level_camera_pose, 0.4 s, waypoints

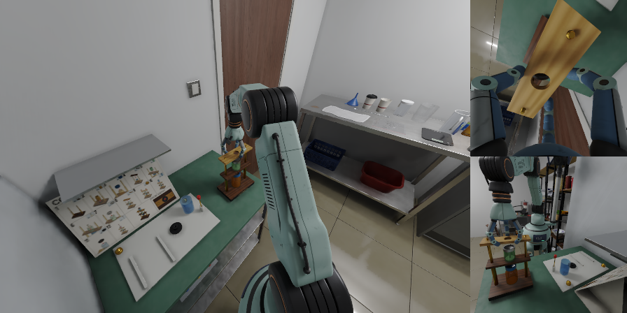R -5 508 653, -1 100 0, -68 -1 73, 69, tips 0 -49 146, 35 20 146, -33 20 145. Base. Camera 781, 0 64 77, 100 0 0
R499627413499600500432499573069t500500500i500500500m500500500 B500500500

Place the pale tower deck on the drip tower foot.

R499627413499600501432499573055t500515498i499493499m502491499
